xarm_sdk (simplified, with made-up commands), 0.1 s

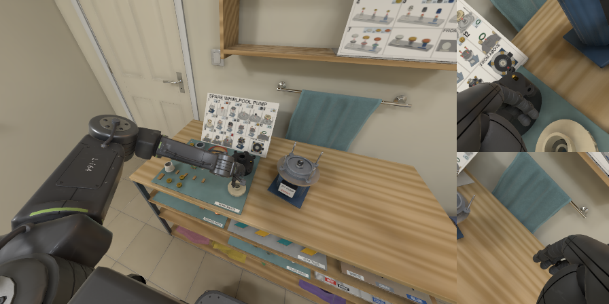R 419 -385 383, 0 0 -100, 100 0 0, 81, tips 13 -10 103, 18 89 104, 3 90 105, -11 90 102, -24 88 86. L 537 114 74, 0 0 -100, -97 23 0, 54, tips 13 -6 105, 20 -73 106, 5 -73 105, -8 -34 55, -18 -32 50. Base. Head 18 42. Camera 132 25 610, 71 23 -67, 31 -95 0
right.set_servo_cartesian([418.5, -384.8, 382.8, -179.9, -0.1, 90.0])
right.set_gripper_position(850)
right.move_thumb(12.5, -10.3, 103.3)
right.move_index(17.8, 89.0, 104.3)
right.move_middle(3.3, 89.6, 105.3)
right.move_ring(-10.6, 89.9, 102.2)
right.move_little(-23.7, 87.8, 85.8)
left.set_servo_cartesian([536.7, 114.2, 74.3, -180.0, 0.1, -103.5])
left.set_gripper_position(572)
left.move_thumb(12.7, -6.0, 104.7)
left.move_index(19.7, -72.9, 105.8)
left.move_middle(5.3, -72.9, 105.2)
left.move_ring(-8.3, -33.8, 55.5)
left.move_little(-17.8, -32.3, 49.6)
base.move(0.0, 0.0, 0.0)
head.move(17.9, 41.9)

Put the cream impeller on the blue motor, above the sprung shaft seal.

right.set_servo_cartesian([418.7, -384.8, 382.5, -179.9, 0.0, 90.1])
left.set_servo_cartesian([536.3, 114.2, 44.3, -180.1, 0.3, -103.2])
left.set_gripper_position(576)
left.move_thumb(12.7, -5.8, 104.6)
left.move_index(19.6, -73.1, 105.8)
left.move_middle(5.3, -73.1, 105.2)
left.move_ring(-8.3, -33.7, 55.5)
left.move_little(-17.3, -32.4, 48.9)
base.move(0.0, -0.1, 0.0)
